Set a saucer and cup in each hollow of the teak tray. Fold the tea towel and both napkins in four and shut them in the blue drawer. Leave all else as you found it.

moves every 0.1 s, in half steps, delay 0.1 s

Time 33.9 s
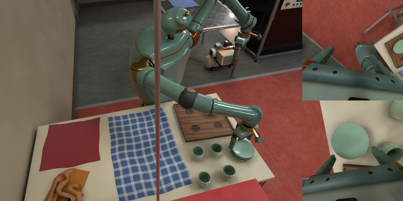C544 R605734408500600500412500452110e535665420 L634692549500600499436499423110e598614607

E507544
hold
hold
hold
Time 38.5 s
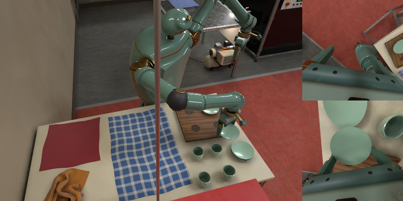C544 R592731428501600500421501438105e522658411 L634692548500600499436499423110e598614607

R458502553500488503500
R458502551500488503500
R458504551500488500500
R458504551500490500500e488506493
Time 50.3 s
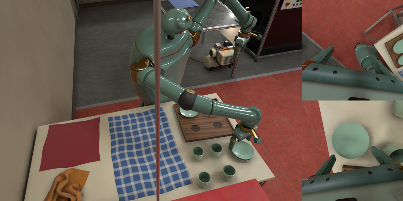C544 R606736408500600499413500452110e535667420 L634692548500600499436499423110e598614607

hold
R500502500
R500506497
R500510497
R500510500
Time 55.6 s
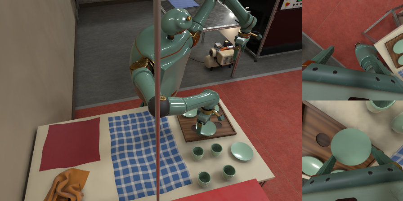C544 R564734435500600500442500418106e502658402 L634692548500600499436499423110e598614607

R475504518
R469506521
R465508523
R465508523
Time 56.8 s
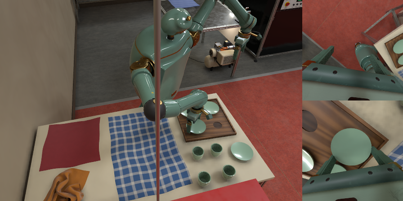C544 R552740443500600500443500418106e498662400 L634692548500600499436499423110e598614607

hold
R500500500498502499500
R500502500
R500504500
R500504500
hold
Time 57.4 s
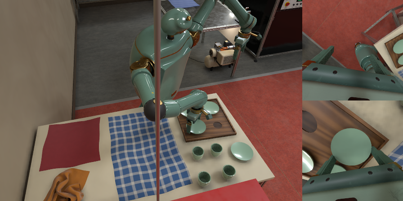C544 R552740443500600500442500418106e498662400 L634692549500600499436499423110e598614607

R499502502
R499504502
hold
R500502500
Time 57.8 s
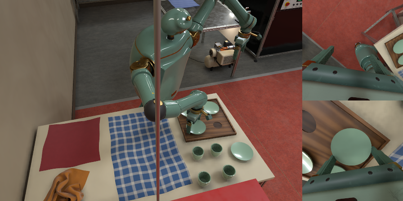C544 R552741443500600500442500418106e498663400 L634692549500600499436499423110e598614607

R500502500
R498504499
hold
R499502502
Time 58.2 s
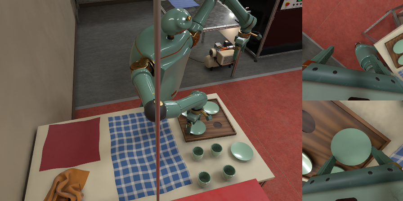C544 R552742443500600500442500418106e498663400 L634692549500600499436499423110e598614607

R499498502
hold
hold
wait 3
R500500500
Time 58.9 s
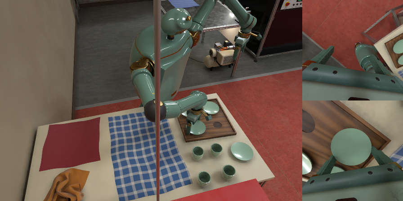C544 R552742443500600500442500418106e498663400 L634692548500600499436499423110e598614607

R500500500499498502510
hold
R500500500500500500500
hold
R499500502
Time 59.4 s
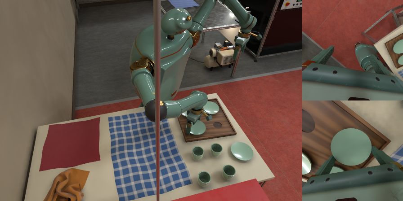C544 R552742443500600499443499418110e499663400 L634692549500600499436499423110e598614607

hold
hold
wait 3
R497494500
R496486502
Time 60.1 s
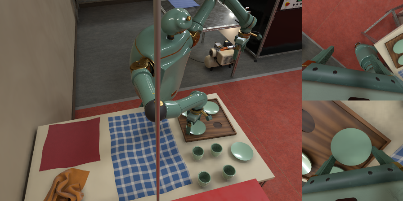C544 R552742443500600500443500418110e499663400 L634692549500600499436499423110e598614607

R497478500
R501472496
R510466485
R523464475500502500500
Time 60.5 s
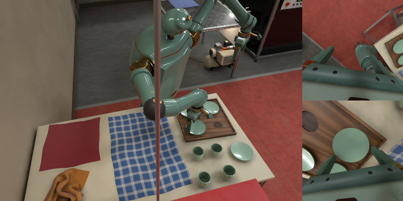C544 R552738443500600500443500418110e497661400 L634692549500600499436499423110e598614607

R542470472500508500500
R557480469500516500500
R571490468500522500500
R578498469500524500500
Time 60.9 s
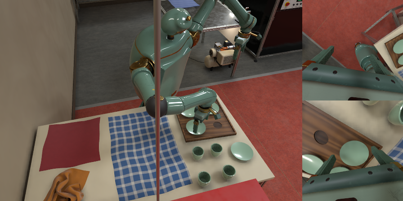C544 R562732436500600500436499423110e500658401 L634692549500600499436499423110e598614607

R580500470500526500500
R581500471500526497500
R581500471500526497500
R581500469498526499500
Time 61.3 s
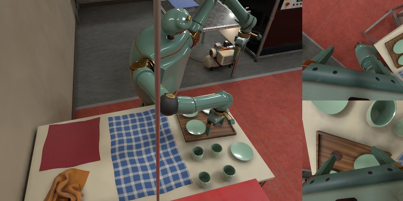C544 R578732430499600500424500435110e512659405 L634692548500600499436499423110e598614607

R575504464498526499500
R570508460500524497500
R556512458
R539514460498504499500
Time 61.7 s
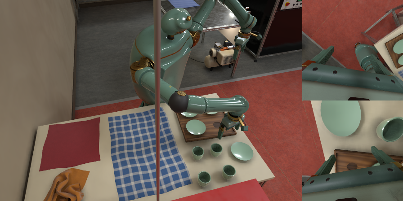C544 R596733422500600501413500451110e524662411 L634692549500600499436499423110e598614607

R529516459
R525518458
R522518458
R518516463
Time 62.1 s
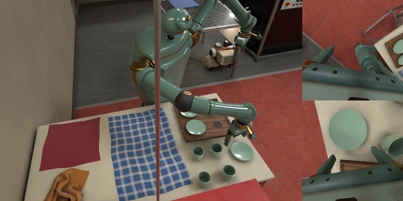C544 R602736414500600501412500452110e531666416 L634692549500600499436499423110e598614607

R513514472
R510510479
R505504488
R501500496
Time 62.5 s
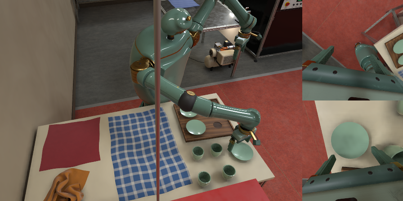C544 R605739408500600501412500452110e535669420 L634692549500600499436499423110e598614607

hold
hold
R500500500
R500504500
R500508500
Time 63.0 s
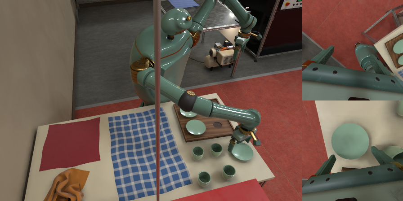C544 R605740408500600500412500452110e535670420 L634692549500600499436499423110e598614607

R500510500
R500510500
R500510500
R500510500
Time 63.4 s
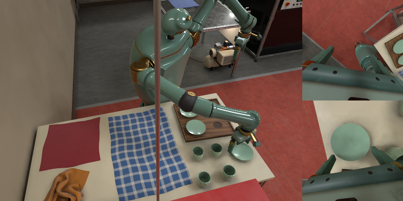C544 R606742407500600500412500452110e536671421 L634692549500600499436499423110e598614607

R501510498
R502506494
R504502493
R504500493
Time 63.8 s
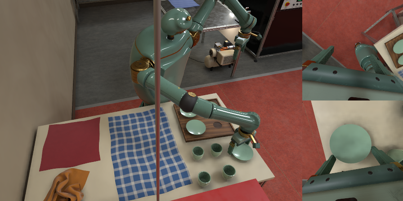C544 R606744407500600500412500452110e537673422 L634692548500600499436499423110e598614607

R504498493
hold
hold
R499500502500500500460
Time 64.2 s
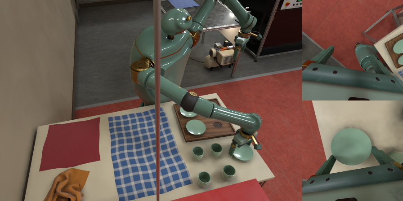C544 R607744405500600500413500452110e538674424 L634692549500600499436499423110e598614607

R500500500500500500460
R500500500500500500460
hold
R499498502
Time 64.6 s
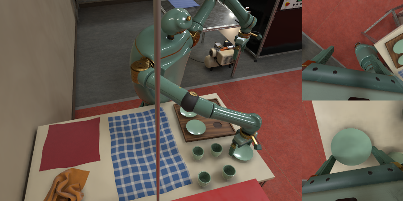C544 R607744405500600500412500452110e539674424 L634692549500600499436499423110e598614607

hold
R500498500500500500460
R500498500500500500490
R499498502498500499490
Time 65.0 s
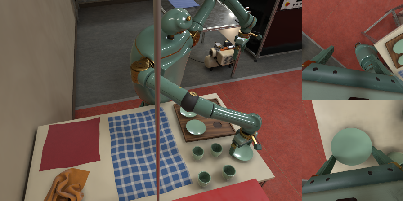C544 R607744405500600500412500452106e539674424 L634692548500600499436499423110e598614607

R499498502498500499490
hold
hold
hold
hold
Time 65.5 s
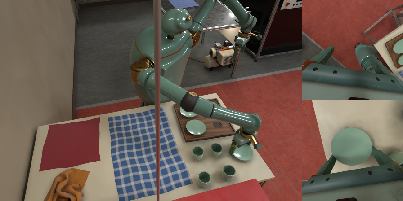C544 R607744405500600500412500452106e538673424 L634692548500600499436499423110e598614607

R498492499
R500484500
R499476502
R496474505
R494470516
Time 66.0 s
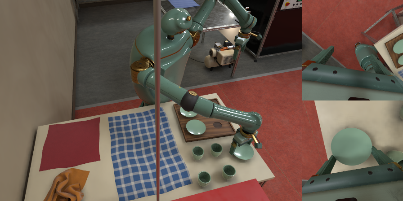C544 R607742405500600499412500452106e538672423 L634692548500600499436499423110e598614607

R493470530
R491470539
R487476544
R485484550502494501500
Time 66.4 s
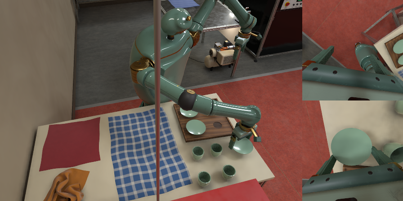C544 R606736410500600499412500452106e534667420 L634692548500600499436499423110e598614607

R481492554502486501500
R481494554502484501500
R479498556503484500500
R477500556501484498500
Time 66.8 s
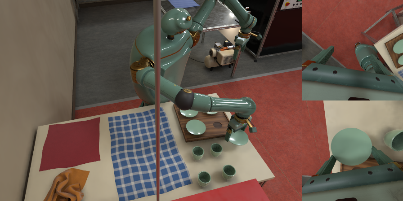C544 R602733422500600499417500445106e531663416 L634692548500600499436499423110e598614607

R478500555500484500500
R480498551502484501500
R483498546502486501500
R485500534500490500500
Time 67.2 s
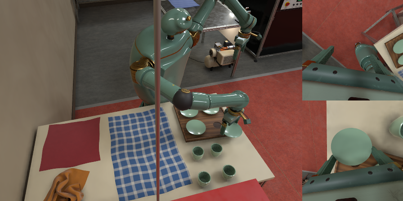C544 R597734433500600500424500435106e529662415 L634692549500600499436499423110e598614607

R489500525500492500500
R494498513
hold
hold
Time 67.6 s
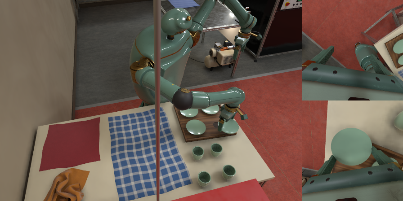C544 R595734439500600500428500431106e528661415 L634692549500600499436499423110e598614607

hold
R494502508
R486504517
R478506523
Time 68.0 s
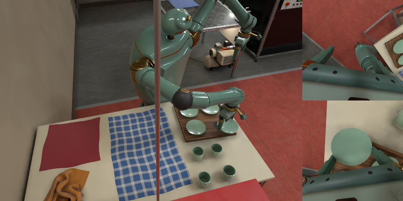C544 R594734440500600500428500431106e528661414 L634692548500600499436499423110e598614607

R474506528
R472508531
R472508531
R474512528
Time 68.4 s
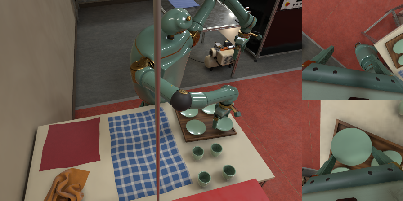C544 R589736445501600500428500431106e526661413 L634692549500600499436499423110e598614607

R479514522
R490516512
R496514505
hold
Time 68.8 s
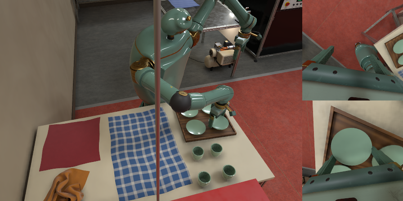C544 R585739449500600500428500431106e526663412 L634692549500600499436499423110e598614607

hold
hold
R497500500
R497502500499500502500
R498504499
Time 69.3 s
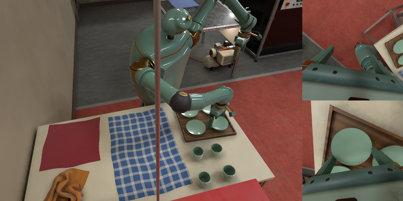C544 R585740449500600500428500431106e526664412 L634692549500600499436499423110e598614607

R500502500
R499502502
R499502502
R500504500
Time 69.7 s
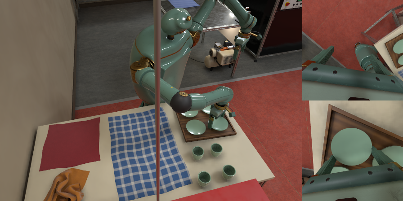C544 R585741449500600500428500431106e526664413 L634692548500600499436499423110e598614607

R500504500
hold
R499502502
R499502502
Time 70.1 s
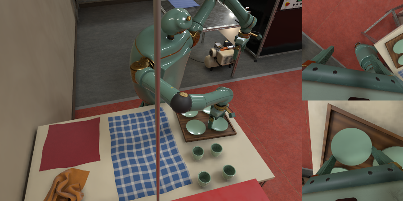C544 R585742449500600500428500431106e526665413 L634692548500600499436499423110e598614607

R500504500
R500502500
R500498500
hold
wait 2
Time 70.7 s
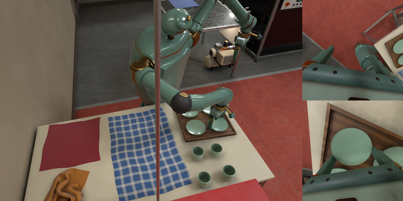C544 R585743449500600500428500431106e526665413 L634692549500600499436499423110e598614607

hold
hold
hold
R499500502501500498510
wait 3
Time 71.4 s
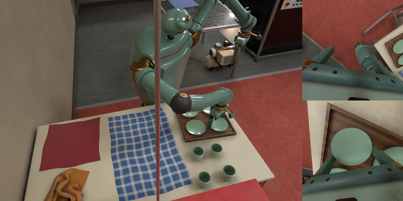C544 R585743449500600500428500431110e526665413 L634692549500600499436499423110e598614607

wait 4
R499494502
R495486503
R493476502
R493466499
R492456491
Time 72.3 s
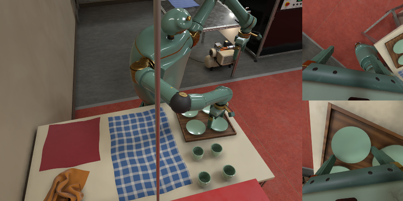C544 R584740450500600500428501431110e525663412 L634692549500600499436499423110e598614607

R493450481500500500497
R491456467500502500500
R489466451500506500495
R486480439500510500500
